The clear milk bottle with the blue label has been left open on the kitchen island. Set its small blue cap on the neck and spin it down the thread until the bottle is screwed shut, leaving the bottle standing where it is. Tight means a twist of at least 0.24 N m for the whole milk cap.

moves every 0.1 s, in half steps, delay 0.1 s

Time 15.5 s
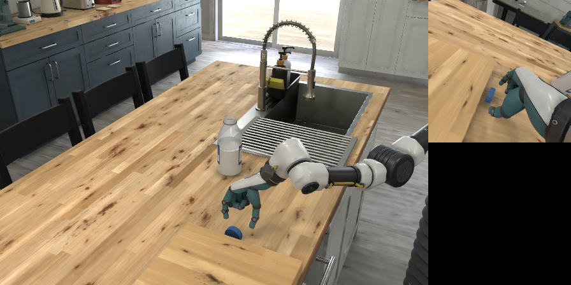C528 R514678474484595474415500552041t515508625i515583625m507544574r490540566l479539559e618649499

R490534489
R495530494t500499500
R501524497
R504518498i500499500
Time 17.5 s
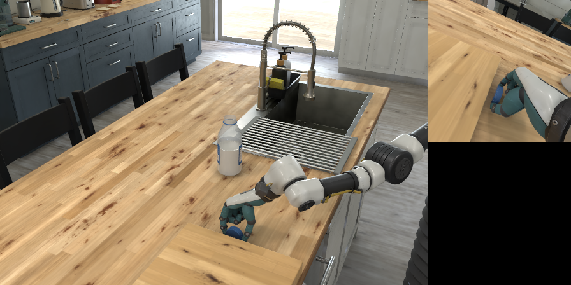C528 R512686473484595474415500552026t515517624i515572625m506544570r490540562l479539556e617648500

Rt500509499m500500497r500500497l500500498
Ri501490498m500500497r500500497l500500498
R504492500
R507484505498498501500m500500497r500501498l500501498
R510476511496494502500
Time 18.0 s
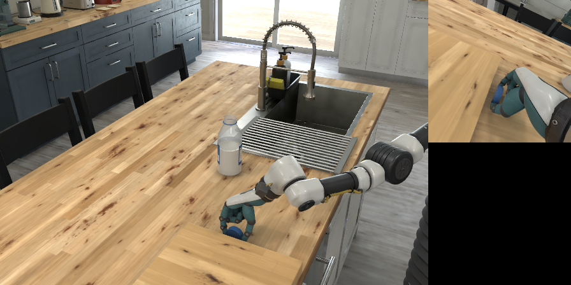C528 R512685473484595473414500552026t515517624i515572625m506544566r490540558l479540553e617649500

R513476516490488503500
R514478520482480505500m500501498r499501499l500501499
R514482524476474506500
R514486524473472505500
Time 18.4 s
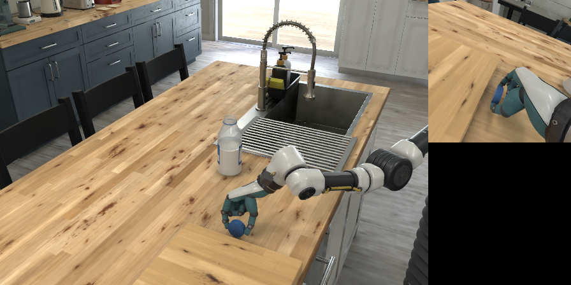C528 R514682476485592464410502543026t515517624i515572625m506544564r490541557l478541552e620660504

R515490526473470505500t501510499r500501499l500501499
R514494524474470506500
R514496524472470507500
R516500523471472506500r500502499
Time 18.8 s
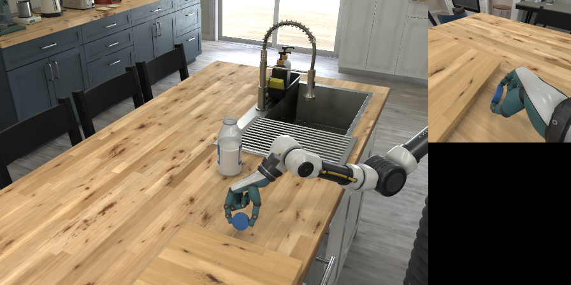C528 R517680480491583445403504523026t515517624i515572625m506545563r490542556l478542551e620669515

R514504524471470506500
R514508522473470505500
R513510520474474506500
R511512517478478505500
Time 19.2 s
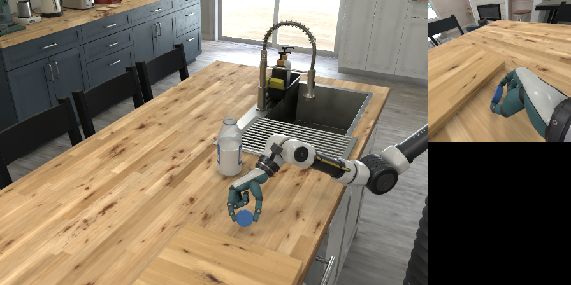C528 R520681485500571430400503502026t515517624i515572625m506545563r490543556l478542551e620674528

R511516512484482504500
R507514510487488502500
R507514505494494501500
R505510504
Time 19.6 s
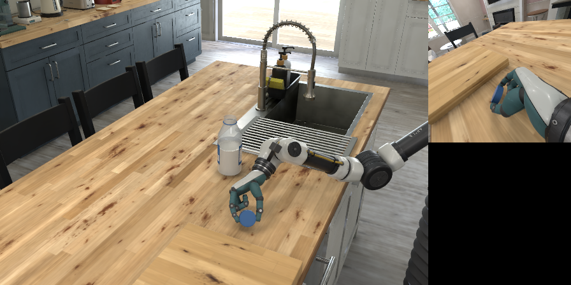C528 R521685487507563423400500491026t515517624i515572625m506545563r490543556l478542551e621675534

R503504505504500500500
R502502508510500502500
R502500508517500503500
R501502506523500502500
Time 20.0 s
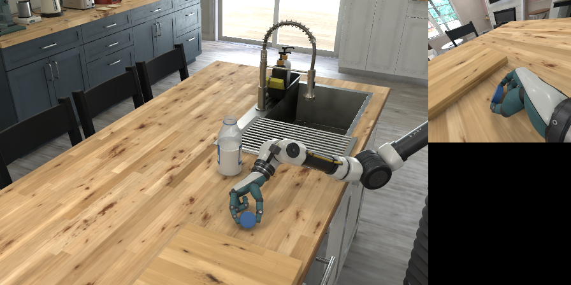C528 R521687489507566425400500491026t515517624i515572625m506545563r490543556l478542551e621675534

R502500504530500502500
R502504504535500502500
R503506501536500504500
R503508501532500502500
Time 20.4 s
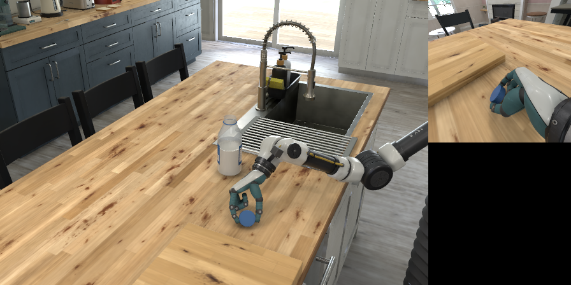C528 R521688491506580441400500491025t516518624i515571625m506545563r490543556l478542551e619673528

R504502498519500502500
Rt499506499i500495499
Rt500501500i500499500
Rt500498500i500502500
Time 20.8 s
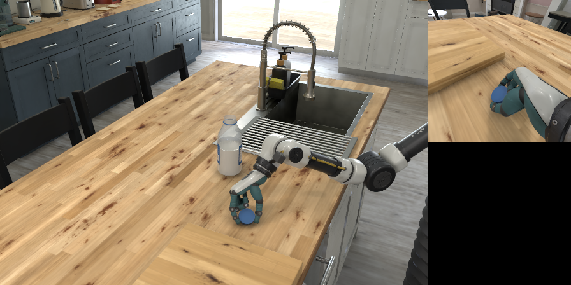C528 R521689491505587450400500491023t516519624i515569625m506545562r490543556l478542551e619672526

Rt500496500i500505500
Rt499493500i500509500m500500502r500499501l500500501
Rt499488500i500515501m500499506r500498504l500498504
R502496499501500502500t499488500i500515501l501497504
